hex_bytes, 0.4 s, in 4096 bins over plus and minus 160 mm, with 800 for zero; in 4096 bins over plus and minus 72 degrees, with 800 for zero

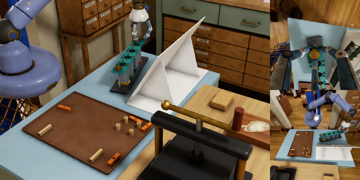R -2 732 1536, 0 100 -1, 56 -1 -83, 36, tips 0 -26 146, 22 13 147, -22 12 146. Base. Camera 1660, -2 56 83, 100 3 0

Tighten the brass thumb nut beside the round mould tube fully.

7FA7FC8008087FD2DEBFF800800800800800800800800800800800800
